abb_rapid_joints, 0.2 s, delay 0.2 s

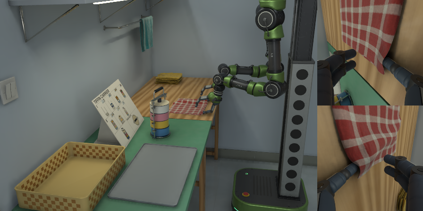R joints -15 -18 113 -2 -87 15, 462 -152 36, 76 0 -65, 65 0 76, 47, tips 0 -32 145, 12 33 147, -12 33 147. L joints -26 -15 111 -4 -88 25, 460 96 37, 75 -1 -66, -66 0 -75, 48, tips 0 32 145, 12 -33 147, -12 -33 147. Torso joints 666. Base. Camera 176 2124 787, 25 -91 -33, -97 -26 -4
T_ROB_R: MoveAbsJ [-14.9,-17.6,113.4,-2.3,-86.9,15.0], vmax, fine, tool0;
T_ROB_R: g_MoveTo 47.5;
T_ROB_R: Set_thumb [0.0,-31.6,144.8];
T_ROB_R: Set_index [11.5,32.7,146.6];
T_ROB_R: Set_middle [-11.5,33.3,146.8];
T_ROB_L: MoveAbsJ [-25.6,-14.7,111.2,-3.5,-88.5,25.4], vmax, fine, tool0;
T_ROB_L: g_MoveTo 47.7;
T_ROB_L: Set_thumb [0.0,31.7,145.0];
T_ROB_L: Set_index [11.5,-33.0,146.7];
T_ROB_L: Set_middle [-11.5,-33.2,146.7];
Set_torso [665.9];
Set_base [0.0,0.0,0.0];

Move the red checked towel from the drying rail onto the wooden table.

T_ROB_R: MoveAbsJ [-16.0,-19.9,116.4,-2.6,-87.0,16.1], vmax, fine, tool0;
T_ROB_R: g_MoveTo 76.3;
T_ROB_R: Set_thumb [0.0,-52.0,145.2];
T_ROB_R: Set_index [11.5,42.7,146.6];
T_ROB_R: Set_middle [-11.5,43.3,146.8];
T_ROB_L: MoveAbsJ [-27.1,-16.7,114.4,-4.0,-89.1,26.7], vmax, fine, tool0;
T_ROB_L: g_MoveTo 76.1;
T_ROB_L: Set_thumb [0.0,51.2,144.6];
T_ROB_L: Set_index [11.5,-43.0,146.7];
T_ROB_L: Set_middle [-11.5,-43.2,146.7];
